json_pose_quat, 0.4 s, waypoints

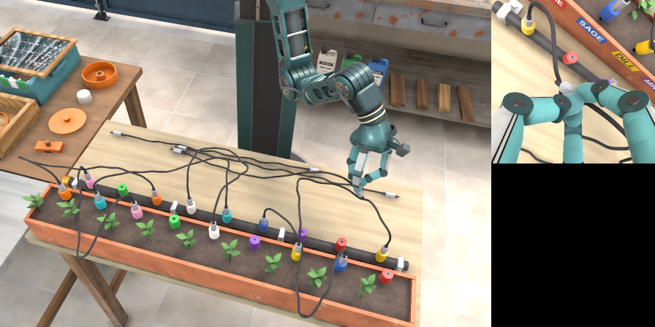R 537 187 200, 51 -16 -84, -15 -98 9, 0, tips 0 2 143, 10 6 151, -10 6 151. Base. Camera 1106 -78 982, -63 0 -78, 0 100 0
{"arm": {"position": [0.537, 0.187, 0.200], "rotation": [0.064, 0.959, -0.059, 0.271], "gripper": 0.000, "thumb": [0.000, 0.002, 0.143], "index": [0.010, 0.006, 0.151], "middle": [-0.010, 0.006, 0.151]}, "base": [0.000, 0.000, 0.000]}

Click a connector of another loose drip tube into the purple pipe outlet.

{"arm": {"position": [0.578, 0.096, 0.163], "rotation": [0.316, 0.922, -0.120, 0.188], "gripper": 0.052, "thumb": [0.000, 0.025, 0.123], "index": [-0.034, -0.019, 0.098], "middle": [0.034, -0.019, 0.098]}}
